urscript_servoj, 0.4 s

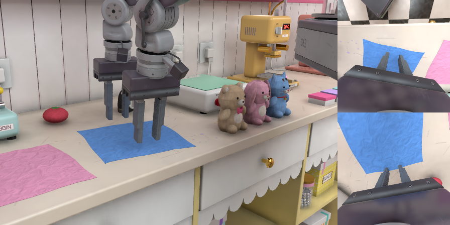R joints 12 74 58 -5 45 51, 556 -309 37, 5 -7 -100, 86 52 0, 32. L joints -38 71 65 6 35 -26, 460 -150 38, 9 -15 -99, 86 51 0, 32. Torso joints 765. Camera 376 617 313, 5 -96 -28, -100 -5 2
servoj([0.2077, 1.2845, 1.0156, -0.0905, 0.7825, 0.8838]) # right
rq_move(180) # right
servoj([-0.6699, 1.2387, 1.1351, 0.1098, 0.6084, -0.4495]) # left
rq_move(181) # left
set_torso([0.765])

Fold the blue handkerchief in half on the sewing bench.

servoj([0.2084, 1.3619, 0.9520, -0.0917, 0.7666, 0.8847]) # right
servoj([-0.6673, 1.3142, 1.0815, 0.1142, 0.5847, -0.4568]) # left
